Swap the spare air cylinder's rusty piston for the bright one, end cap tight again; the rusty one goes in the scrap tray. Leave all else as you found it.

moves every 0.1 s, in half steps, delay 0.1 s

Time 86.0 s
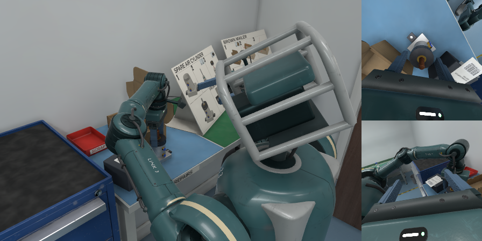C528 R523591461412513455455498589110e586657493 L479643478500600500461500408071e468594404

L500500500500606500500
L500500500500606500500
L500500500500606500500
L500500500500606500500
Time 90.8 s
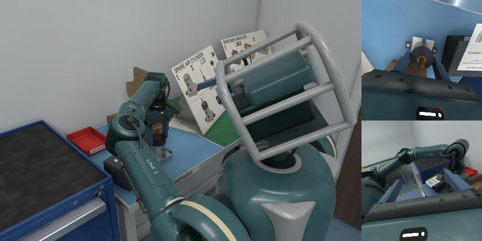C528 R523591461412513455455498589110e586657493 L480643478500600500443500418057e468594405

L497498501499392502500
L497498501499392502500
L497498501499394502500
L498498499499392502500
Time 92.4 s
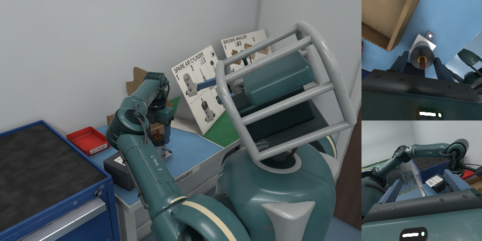C528 R522591461412513455455498589110e586657493 L479643478500600500590500456066e470589404

L500500500499530502500
L500500500500556500500
L500500500500582500500
L500500500498600499500
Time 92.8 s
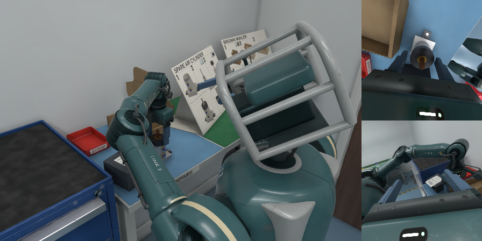C528 R522591461412513455455498589110e586657493 L479643478500600500565500424071e470590404

L500500500498604499500
L500500500500606500500
L500500500500606500500
L500500500500608500500
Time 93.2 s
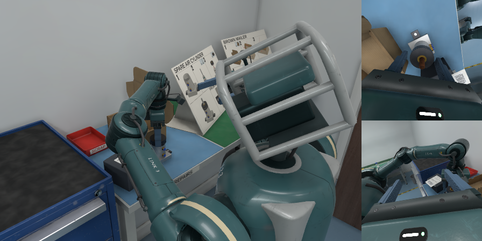C528 R523591461412513455455498589110e586657493 L479643478500600500491500400071e469593404

L500500500500606500500
L500500500500606500500
L500500500500606500500
L500500500500606500500
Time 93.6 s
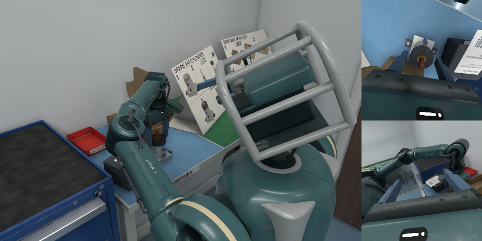C528 R523591461412513455455498589110e586657493 L479643478500600500422500438071e468595405

L500500500500606500500
L500500500500606500500
L500500500500606500500
L500502500498606499500
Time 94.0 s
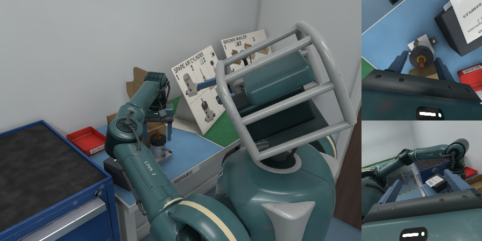C528 R523591461412513455455498589110e586657493 L479643478500600500401500514071e467596405

L500500500500606500500
L501500503500608500500
L499500502500606500500
L500500500500606500500
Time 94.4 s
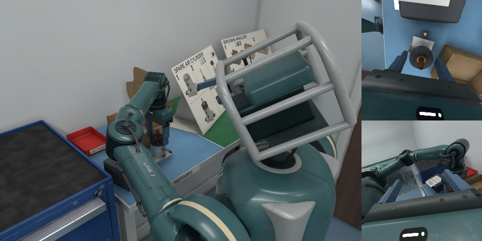C528 R523591461412513455455498589110e586657493 L479643478500600500442500581071e467598405

L501500498500606500500
L500500500499606502500
L500500500499606502500
L500500500500606500500
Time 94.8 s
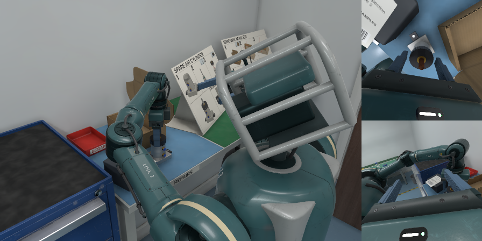C528 R523591461412513455455498589110e586657493 L479643478500600500509500600071e467599405

L500500500500606500500
L500502500498602499500
L502502501498588499500
L500500500500564500500
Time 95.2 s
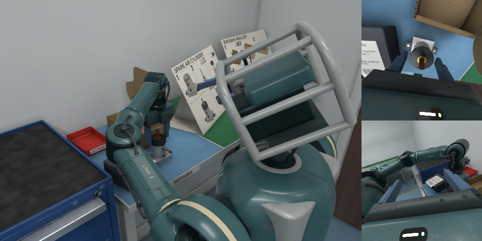C528 R523591461412513455455498589110e586657493 L479643478500600500581500559071e467600406

L500500500500534500500
hold
L500500500
L500498500500500500460
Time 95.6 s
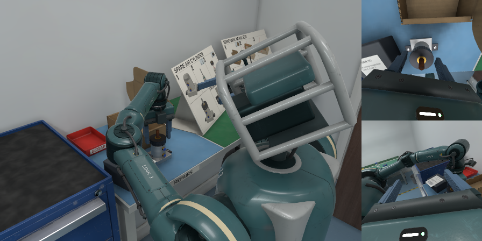C528 R523591461412513455455498589110e586657493 L479643478500600500589500546071e467600406

L500498500500500500460
L500500500500500500460
L500500500500500500460
L500500500500500500490
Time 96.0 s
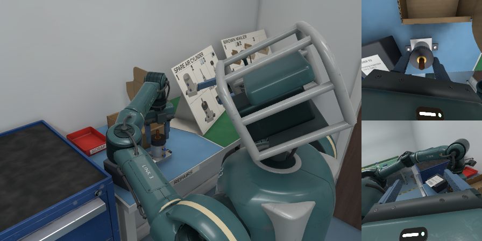C528 R523591461412513455455498589110e586657493 L479643478500600500589500546057e467600406

L500500500500500500490
L500500500500494500490
L500500500500470500500
L500498500500442500500
L500498500500418500500
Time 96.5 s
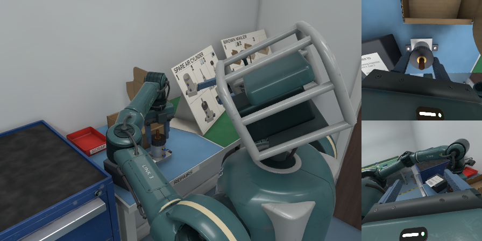C528 R522591461412513455455498589110e586657493 L479643478500600500584500555057e467600406

L500498500500402500500
L500498500500396500500
L500498500500394500500
L500498500500394500500e501488496
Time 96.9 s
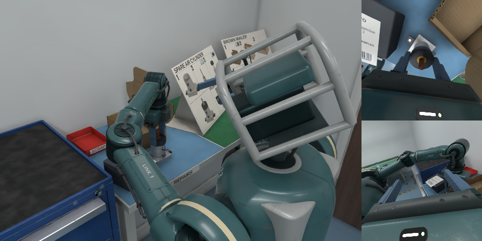C528 R522591461412513455455498589110e586657493 L479643478500600500529500596057e467600405

L500498500500392500500
L499498502500394500500
L499498502500394500500
L499498502500394500500
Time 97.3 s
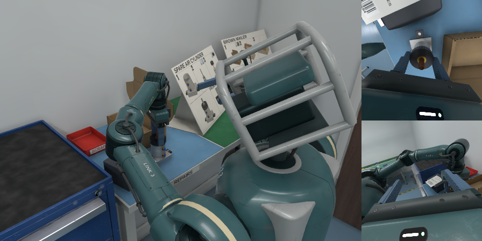C528 R523591461412513455455498589110e586657493 L479643478500600500442500582057e467597405

L499498502500392500500
L499498502499392502500
L499498502499394502500
L499498502502394501500
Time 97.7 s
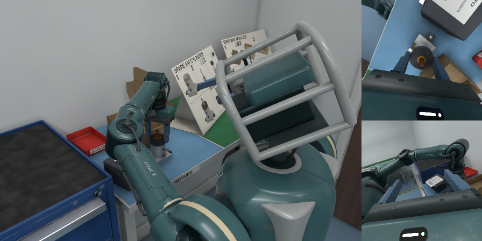C528 R523591461412513455455498589110e586657493 L479643478500600500403500524057e468596405

L499498502502394501500
L499498502502392501500
L499498502502392501500
L497498501499394502500
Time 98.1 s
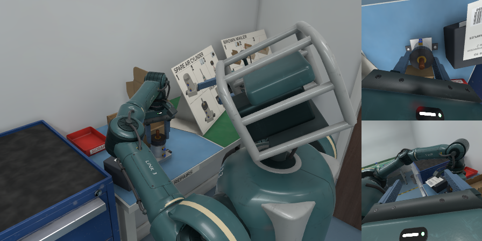C528 R523591461412513455455498589110e586657493 L480643478500600500421500438057e468595405

L497498501499392502500
L497498501499394502500
L497498501499394502500
L497498501499392502500
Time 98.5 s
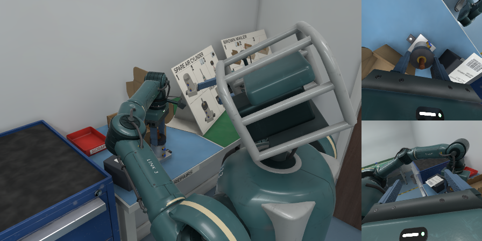C528 R523591461412513455455498589110e586657493 L480643478501600500490500401057e469593404

L497498501499392502500
L497500501499394502500e510484497
L498500499499398502500
L498500499499414502500
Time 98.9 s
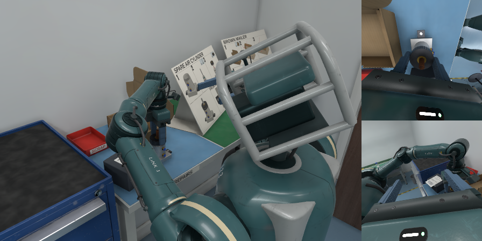C528 R523591461412513455455498589110e586657493 L480642478500600500565500424057e470590404

L498500499499436502500
L498500499499464502500
hold
hold
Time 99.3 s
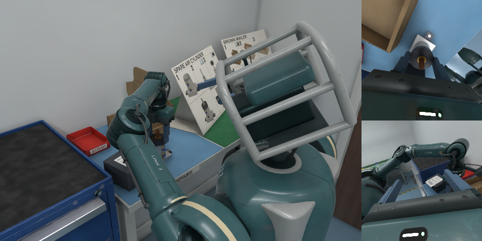C528 R523591461412513455455498589110e586657493 L480642478500600500590500456057e470589404

L498500499499500502510
L498500499499500502509
hold
hold
